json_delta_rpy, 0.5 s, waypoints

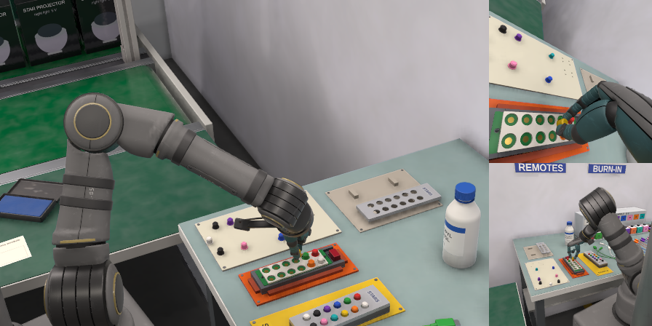R 451 -3 53, 1 1 -100, 77 63 2, 2, tips 12 29 105, 13 49 106, 6 37 61. Base. Camera -159 -921 965, 41 73 -55, 84 -53 -8

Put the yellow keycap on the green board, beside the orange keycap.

{"arm": {"position": {"x": -1.4, "y": -11.2, "z": -6.1}, "rotation": {"roll": -0.1, "pitch": 0.0, "yaw": 0.0}, "grip": 0.00, "thumb": {"thumb_x": 0.2, "thumb_y": 2.7, "thumb_z": -0.7}, "index": {"index_x": -0.1, "index_y": -2.6, "index_z": -0.8}, "middle": {"middle_x": 0.0, "middle_y": -0.1, "middle_z": -0.2}}, "base": {"forward": 0.1, "left": 0.0, "turn_left": 0.0}}
